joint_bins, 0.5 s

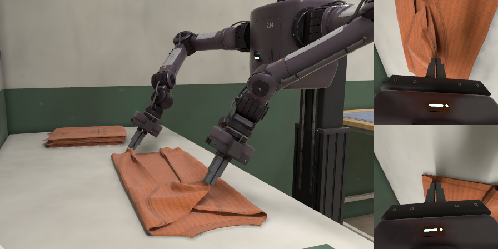R joints 90 59 -123 109 -30 -34 36, 534 -255 41, 57 0 -82, -82 0 -57, 4. L joints 92 74 -125 126 -33 -37 29, 443 259 59, 52 -5 -86, -85 7 -52, 3. Torso joints 742. Base. Camera 792 1048 341, -34 -93 -16, -94 34 0

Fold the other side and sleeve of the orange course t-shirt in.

123 131 129 130 136 122 121 13 116 133 133 130 138 123 116 11 128 128 128 128
